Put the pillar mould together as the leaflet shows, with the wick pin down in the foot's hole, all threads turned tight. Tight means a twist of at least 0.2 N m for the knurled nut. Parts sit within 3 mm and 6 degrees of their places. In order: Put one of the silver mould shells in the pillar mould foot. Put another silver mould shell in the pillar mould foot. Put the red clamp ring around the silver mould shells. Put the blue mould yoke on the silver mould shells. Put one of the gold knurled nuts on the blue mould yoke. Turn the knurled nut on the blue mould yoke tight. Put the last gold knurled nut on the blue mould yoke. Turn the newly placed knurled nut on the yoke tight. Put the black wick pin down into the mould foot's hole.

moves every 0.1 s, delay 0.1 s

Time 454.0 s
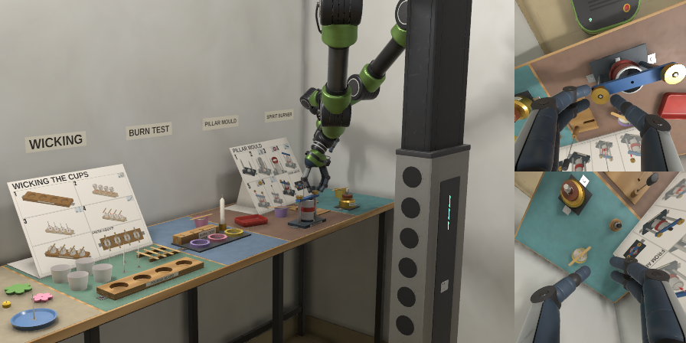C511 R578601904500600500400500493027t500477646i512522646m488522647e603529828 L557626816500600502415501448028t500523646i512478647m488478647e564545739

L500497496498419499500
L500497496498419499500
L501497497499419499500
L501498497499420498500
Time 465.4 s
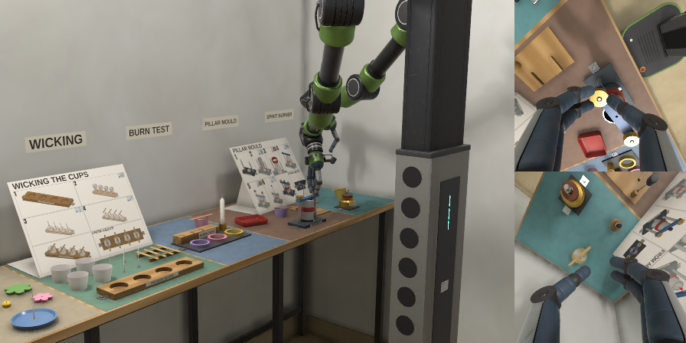C511 R578601904500600500400500493027t500477646i512522646m488522647e603529828 L557628815501600501508501400016t500517644i512484646m488485646e557535754

L500498499500567501500
L500498499500565501500
L500498499500560501500
L500498499500555501500
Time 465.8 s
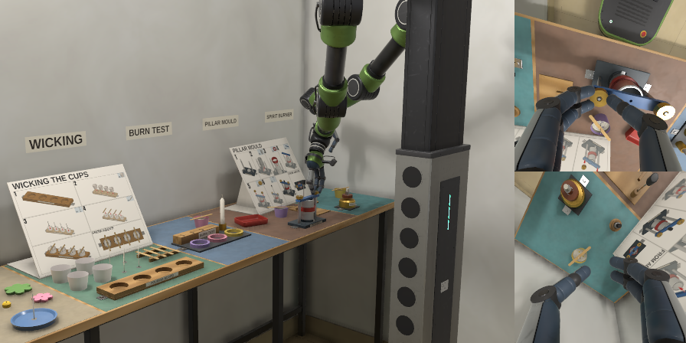C511 R578601904500600500400500493027t500477646i512522646m488522647e603529828 L557628815501600500439501421016t500517644i512484646m488485646e562539749

L500498499500548501500
L500498499501543501500
L500499499501539501500
L500499499501536500500
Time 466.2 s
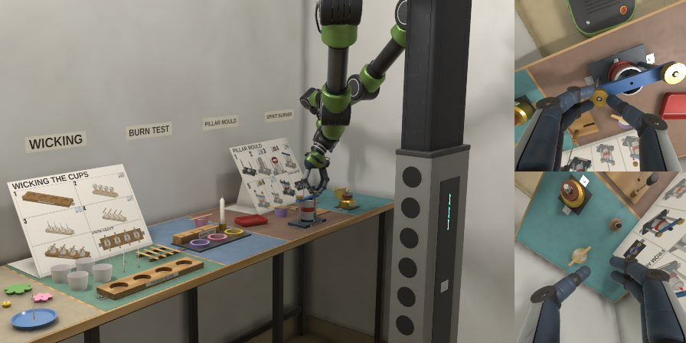C511 R578601904500600500400500493027t500477646i512522646m488522647e603529828 L556628815500600499406500465016t500517644i512484646m488485646e564545740

L500499499501534500500
L500498499501532500500
L500499499501530500500
L500499499501527500500
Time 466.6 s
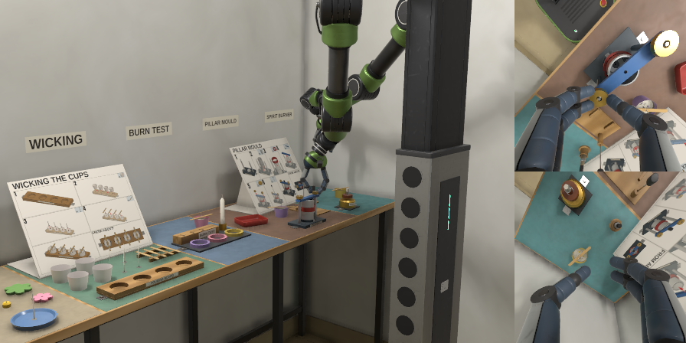C511 R578601904500600500400500493027t500477646i512522646m488522647e603529828 L556628815500600499400500503016t500517644i512484646m488485646e564549732

L500499499501521500500
L500498499501515500500
L500498499501511500500
L500499498500510500500
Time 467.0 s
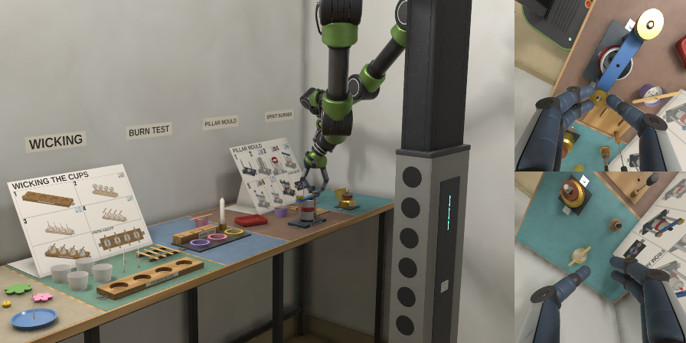C511 R578601904500600500400500493027t500477646i512522646m488522647e603529828 L556628816500600500404500527016t500517644i512483646m488485646e563551727

L500500497500509500500t500481492i500523490
L499501497500509500500t500483493i500520492
L499502497500511500500t500483492
L499502498500515500500
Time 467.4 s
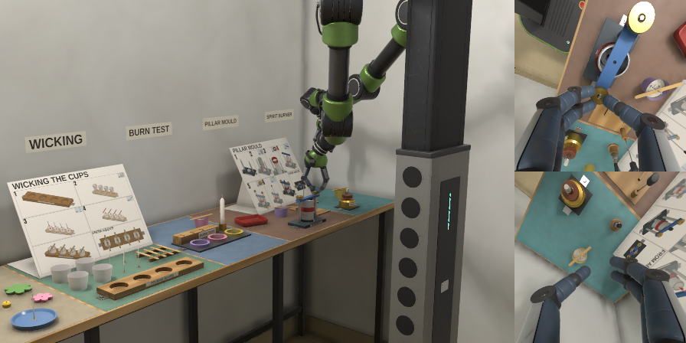C511 R578601904500600500400500493027t500477646i512522646m488522647e603529828 L557627816500600500407500537008t500512642i512485645m488487646e563552725

L499502498500514500500
L500499499500499500500
hold
L499500498500493500500
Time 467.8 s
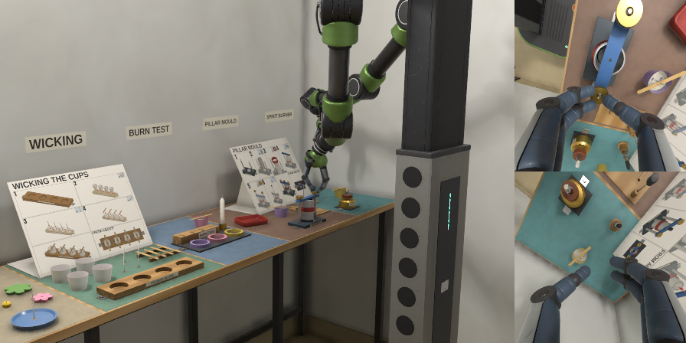C511 R578601904500600500400500493027t500477646i512522646m488522647e603529828 L557627816499600500412499547008t500512642i512484646m488488646e563553723

hold
L499500498
L499500498500500500500
L499500498500504500500
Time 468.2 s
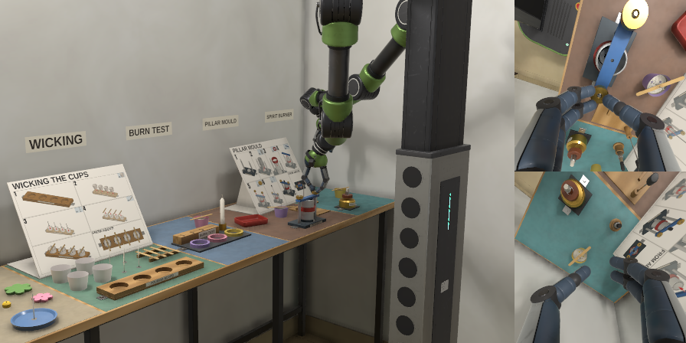C511 R578601904500600500400500493027t500477646i512522646m488522647e603529828 L557627816499600500409499542008t500512642i512484646m488488646e563553724

L499500498500508500500
L499501498500512500500
L499501498500514500500
L499501498500515500500
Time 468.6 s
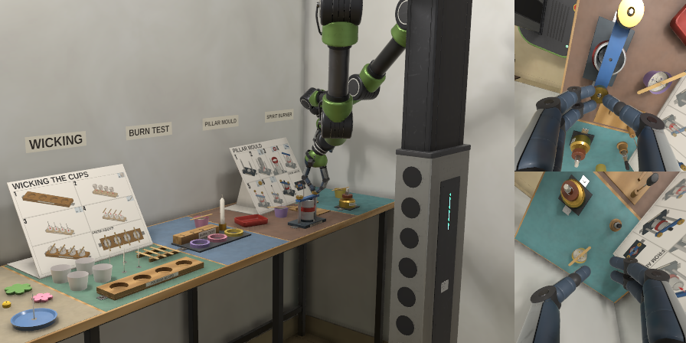C511 R578601904500600500400500493027t500477646i512522646m488522647e603529828 L557627816500600500412500548008t500512642i512484646m488488646e563553723

L499501498501515500500
L499502498500515500500
L499502497500515500500
L499502497500512500500
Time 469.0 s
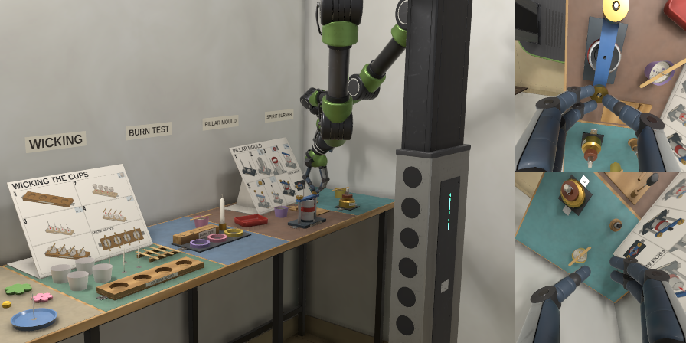C511 R578601904500600500400500493027t500477646i512522646m488522647e603529828 L557627816500600501421499561008t500511642i512483646m488489646e562554721

hold
hold
hold
hold
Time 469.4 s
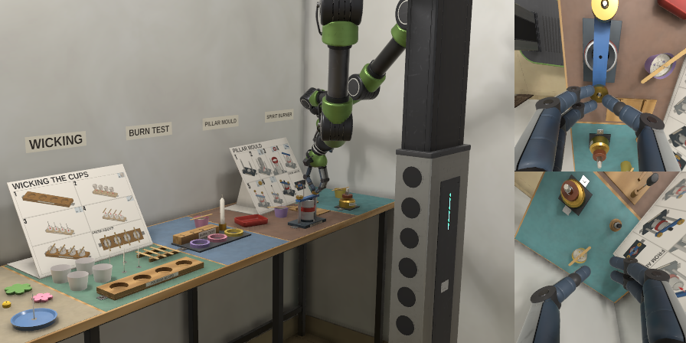C511 R578601904500600500400500493027t500477646i512522646m488522647e603529828 L557627816499600501427499568008t500511642i512483646m488489646e562554719

L500499499500500500500
hold
hold
hold
L500499498500500500500
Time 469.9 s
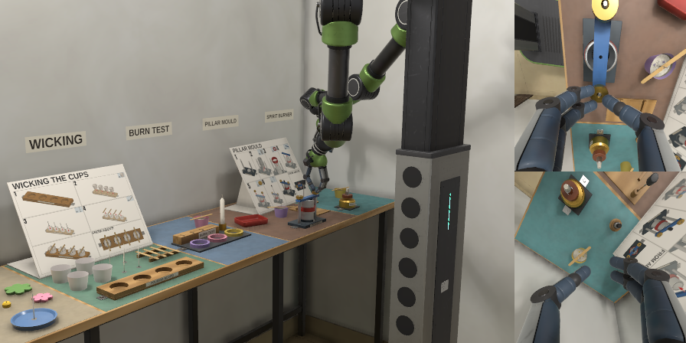C511 R578601904500600500400500493027t500477646i512522646m488522647e603529828 L557627816499600500427499568008t500511642i512484646m488489646e562554719

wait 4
Lt500486493i500517493m500512493
Lt500496498i500508497m500503497
Lt500508502i500498499m500492500
Lt500512503i500494500m500488501
Lt500513504i500493501m500487502
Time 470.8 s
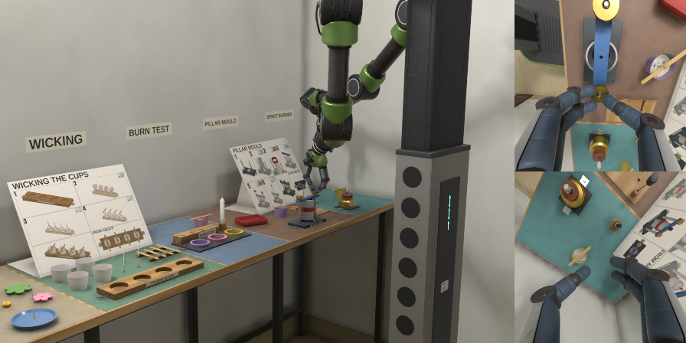C511 R578601904500600500400500493027t500477646i512522646m488522647e603529828 L557627816499600500426499568009t500512642i512484646m488489644e562554719

Lt500510503m500493502
Lt500503501
hold
Lt500498500i500501500
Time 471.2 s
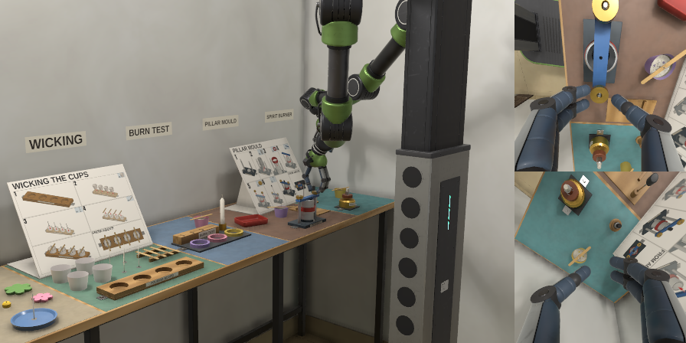C511 R578601904500600500400500493027t500477646i512522646m488522647e603529828 L557627816499600500427499568030t500525646i512477646m488477647e562554719

Li500501500
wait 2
R495502490500498500500 L499491498500501500500
R488505481500496500500 L498482498
R478510467500492500500 L493472495
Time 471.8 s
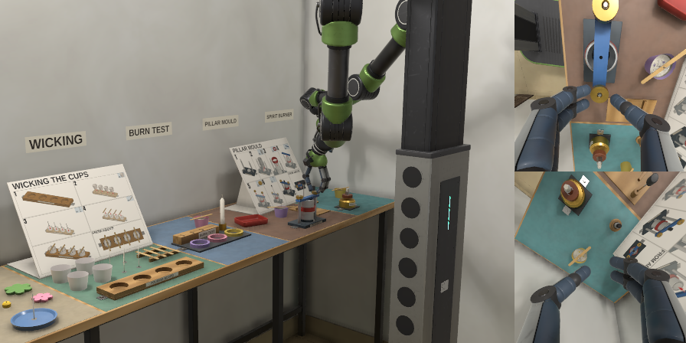C511 R578601903500600500400500493027t500477646i512522646m488522647e603529828 L557626816499600500427499568028t500523646i512478646m488477647e562554719

R471514457500488500500 L487469490500501500500
R465517448500483500500 L473475482
R462519444500479500500 L460484475
R460520442500478500500 L448493468
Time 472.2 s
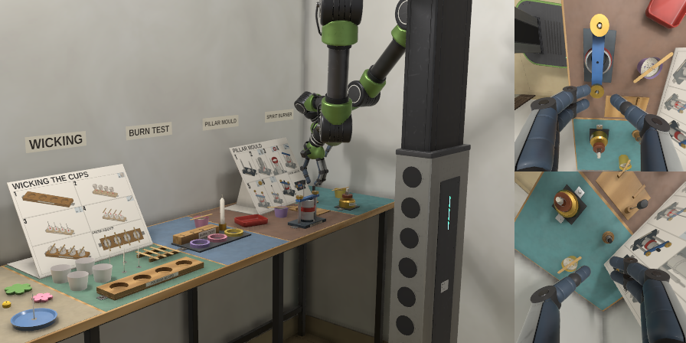C511 R569606892500600500402500481027t500477646i512522646m488522647e601536819 L554618814499600500428499569028t500523646i512478646m488477647e560555715

R461520444500478500500 L443496465
R465523450500481501500 L440498464
R472525459500484501500 L439499463500500500500
R482527472500489501500 L438500463
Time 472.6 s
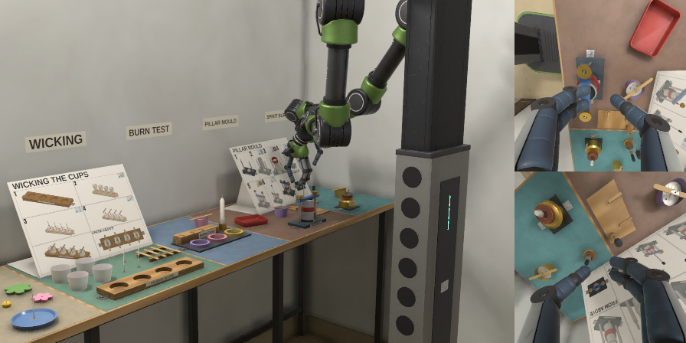C511 R556612875500600500409500459027t500477646i512522646m488522647e600542807 L536616805500600500428500569028t500523646i512478646m488477647e557557706

R490524484 L438500463
R497517493500497500500 L438499463
R499509497 L439499463500500500500
L442499465
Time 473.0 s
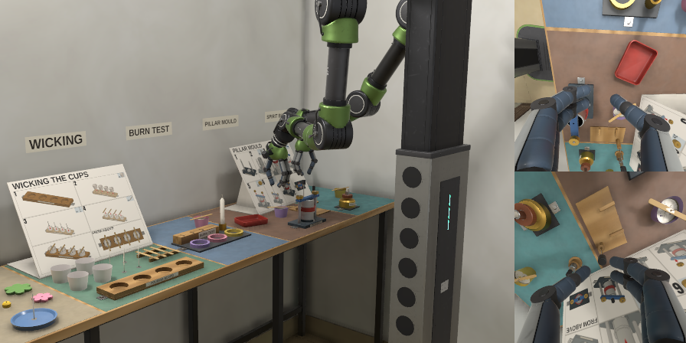C511 R551620868500600500413500450027t500477646i512522646m488522647e599543803 L516616793501600500428500569028t500523646i512478646m488477647e556558699

L447499467
L457499473
L468499480
L482499488
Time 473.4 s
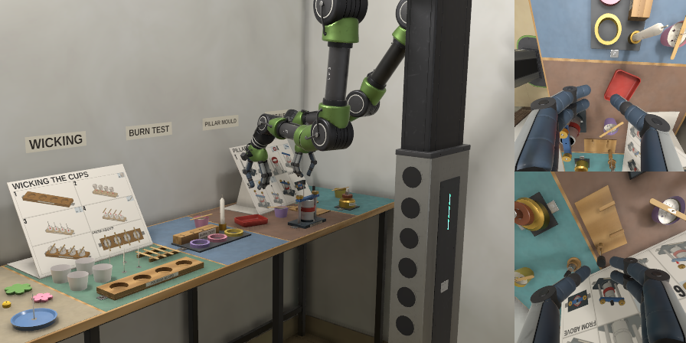C511 R551621868500600500414500450027t500477646i512522646m488522647e598543804 L498616783501600500428501569028t500523646i512478646m488477647e555558697

hold
hold
hold
hold
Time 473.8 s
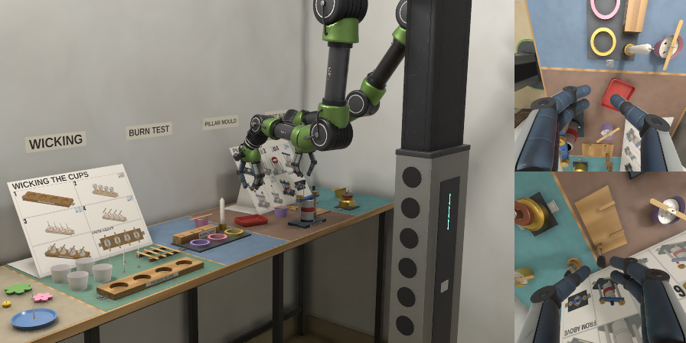C511 R551621868500600500414500450027t500477646i512522646m488522647e598543804 L493616781501600500428500569028t500523646i512478646m488477647e555558697

hold
hold
R501500500 L501500500
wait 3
R502505500
R502511500
R501516500
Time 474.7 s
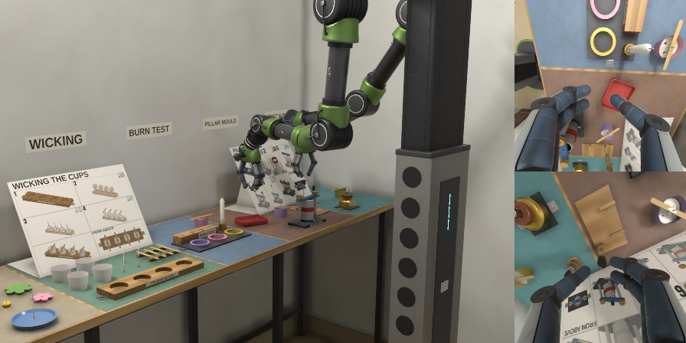C511 R551622868500600500414500450027t500477646i512522646m488522647e598543804 L493616781501600500428500569028t500523646i512478646m488477647e555558697

R500517499
R501516499
R501513499
R501507499
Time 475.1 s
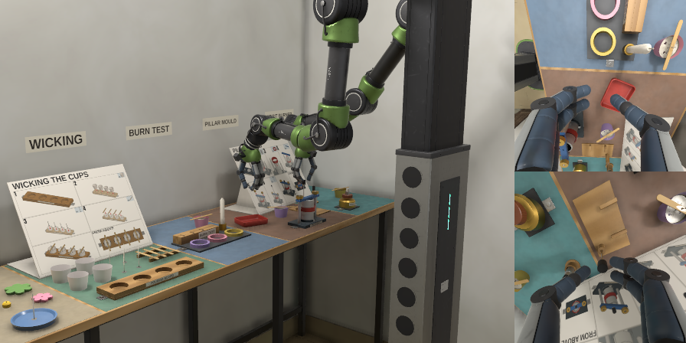C511 R551627868500600500414500450027t500477646i512522646m488522647e597541805 L493616781501600500428500569028t500523646i512478646m488477647e555558697

hold
hold
hold
hold
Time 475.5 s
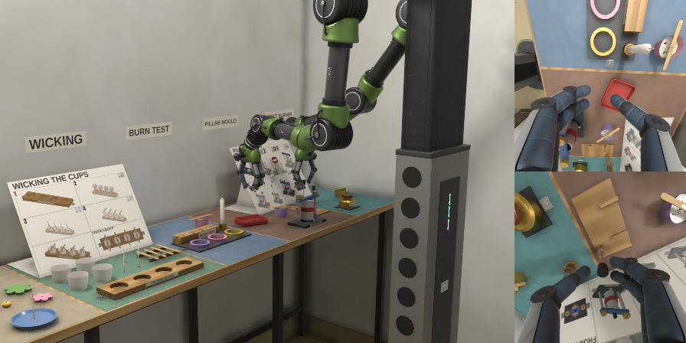C511 R551629868500600500414500450027t500477646i512522646m488522647e596541806 L493616781501600500428500569028t500523646i512478646m488477647e555558697

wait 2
Rt500506500i500496500m500494500
hold
Rt500506500i500496500
Rt500506500i500495500m500494500
Rt500506500m500494500
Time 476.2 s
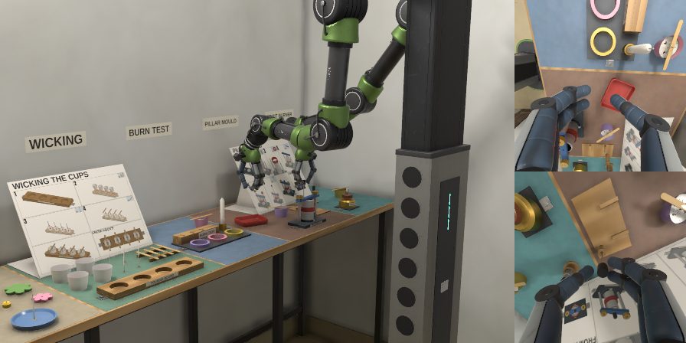C511 R551629868500600500414500450018t500483646i512518646m488517647e596541806 L493616781501600500428500569028t500523646i512478646m488477647e555558697

Rt500506500i500495500m500494500
Rt500506499i500495500m500494499
Rt500501499i500498500m500499499
Rt500505497i500497498m500496498
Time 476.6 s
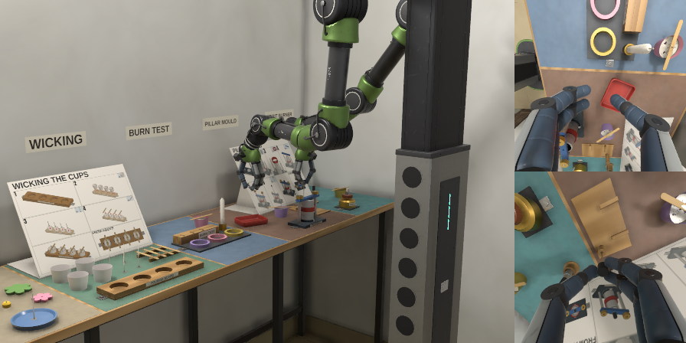C511 R551629868500600500414500450007t500488646i512514647m488511647e596541806 L493616781501600500428500569028t500523646i512478646m488477647e555558697

Rt500510495i500493497m500493497
Rt500514494i500491496m500490496
Rt500512495
Ri500490496m500492497
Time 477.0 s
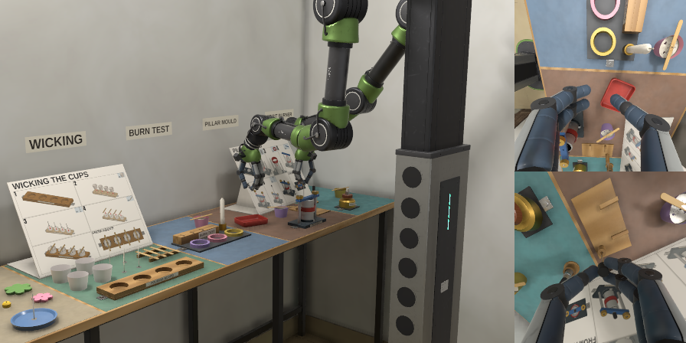C511 R551629868500600500414500450004t500490645i512514646m488509646e596541806 L493616781501600500428500569028t500523646i512478646m488477647e555558697

Ri500489496
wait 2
R501489499
R501478499
R501462499
